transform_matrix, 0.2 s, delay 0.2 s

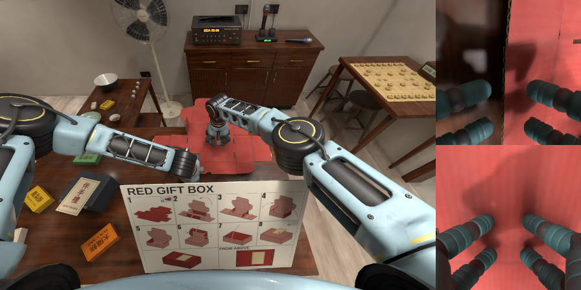R 595 0 20, 13 1 -99, -3 100 1, 24, tips 19 -20 131, 19 20 131, -19 19 131, -19 -19 131. L 434 95 16, 38 1 -93, 93 2 38, 25, tips 19 21 110, 19 -20 109, -19 -20 109, -19 21 109. Base. Head 0 53. Camera 123 0 606, 61 0 -80, 0 -100 0
right matrix: -0.992 -0.026 0.126 0.595 -0.025 1.000 0.009 0.000 -0.126 0.005 -0.992 0.020; gripper: 0.024; thumb: 0.019 -0.020 0.131; index: 0.019 0.020 0.131; middle: -0.019 0.019 0.131; ring: -0.019 -0.019 0.131
left matrix: -0.018 0.926 0.377 0.434 1.000 0.017 0.006 0.095 -0.001 0.377 -0.926 0.016; gripper: 0.025; thumb: 0.019 0.021 0.110; index: 0.019 -0.020 0.109; middle: -0.019 -0.020 0.109; ring: -0.019 0.021 0.109
base: 0.000 0.000 0.000
head: -0.001 0.921

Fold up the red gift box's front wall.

right matrix: -0.990 -0.028 0.140 0.593 -0.028 1.000 0.003 0.000 -0.140 -0.001 -0.990 0.004; gripper: 0.032; thumb: 0.019 -0.021 0.132; index: 0.019 0.028 0.134; middle: -0.019 0.020 0.131; ring: -0.019 -0.020 0.131
left matrix: -0.017 0.927 0.375 0.453 1.000 0.017 0.004 0.096 -0.003 0.375 -0.927 0.004; gripper: 0.026; thumb: 0.019 0.021 0.109; index: 0.019 -0.021 0.109; ring: -0.019 0.022 0.109
head: -0.002 0.921
